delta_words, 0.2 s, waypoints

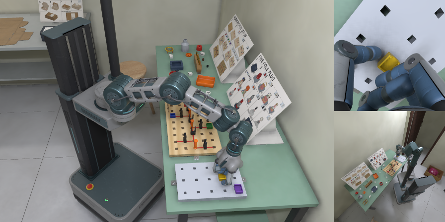R 241 1003 721, -12 99 0, -6 0 100, 42, tips 0 -30 157, -15 0 129, 0 31 157, 23 0 97. Base. Camera 1042, 0 66 75, 100 -1 0

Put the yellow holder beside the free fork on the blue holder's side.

R right 0 tipaway 0 close 9t500508500i498500498m500494501r501500502 B500500500
